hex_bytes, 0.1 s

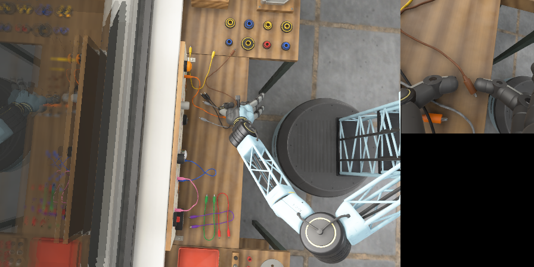R 172 1458 260, 2 82 58, 99 -8 7, 25, tips 0 -26 158, 30 110 168, 0 22 160, -30 109 169. Base. Camera 1467, 1 100 9, 100 -1 0

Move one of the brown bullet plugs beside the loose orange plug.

800800800800800800CD88008037F380081F7E280080080080082B7D7800800800
